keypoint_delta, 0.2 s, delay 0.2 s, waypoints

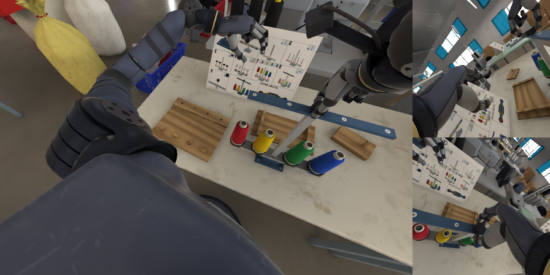R 255 251 225, 1 100 2, 63 -2 78, 31, tips 14 23 125, 25 68 126, 6 69 125, -10 43 56, -22 42 51. L 151 281 476, 60 79 -8, -78 61 13, 44, tips 15 -17 125, 24 -77 125, 6 -76 125, -10 -40 66, -22 -39 60. Base. Head 44 60. Camera 559, 0 87 50, 100 0 0

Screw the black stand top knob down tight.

R501500500537500477464500523t501494500i500507500m500506500r500498506l501497507 L501499500496503500503498499t500500500i500500500r500500500l500500500 B500500500 E499500
